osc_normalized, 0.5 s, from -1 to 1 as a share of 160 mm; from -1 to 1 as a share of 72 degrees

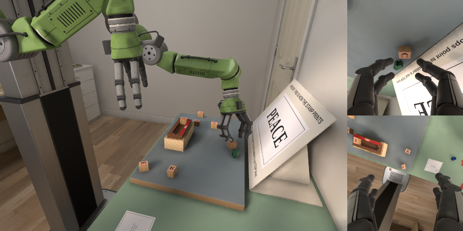R 369 -120 1064, 4 10 -99, 34 -94 -7, 126, tips 18 -74 147, 18 74 147, -18 74 147, -18 -74 147. L 645 123 841, 22 -31 -93, 80 60 0, 49, tips 18 32 147, 18 -32 146, -18 -32 146, -18 32 146. Base. Camera 620 -554 1212, -29 87 -40, 95 31 -1

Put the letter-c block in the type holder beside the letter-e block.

[-0.002, 0.000, 0.001, 0.000, 0.000, 0.000, -1.00, 0.000, 0.000, 0.000, 0.000, 0.000, 0.000, 0.000, 0.000, 0.000, 0.000, 0.000, 0.000, -0.002, -0.010, -0.099, -0.001, 0.001, 0.004, 0.38, 0.000, -0.035, 0.003, 0.000, 0.033, 0.000, 0.000, 0.026, 0.000, 0.000, -0.021, -0.001, 0.000, 0.000, 0.000]
